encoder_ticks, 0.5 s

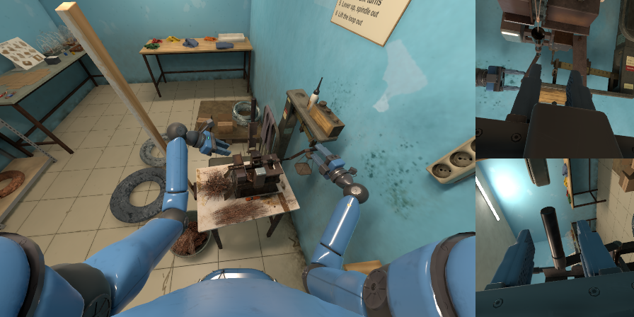R joints 35 3 110 -110 58 30, 592 -355 370, 95 31 -5, -5 -1 -100, 50. L joints 1 29 98 53 -103 125, 601 50 374, 17 -78 -60, 98 20 2, 32. Torso joints 786. Base. Head 0 50. Camera 107 0 907, 64 0 -77, 0 -100 0
2444,2087,3299,798,2703,2394,50,2058,2372,3164,2656,872,3465,32,786,0,0,2048,2048,2621

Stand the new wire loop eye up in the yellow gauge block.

2503,2048,3347,827,2758,2386,50,2077,2290,3196,2571,828,3400,32,786,0,0,2048,2048,2620
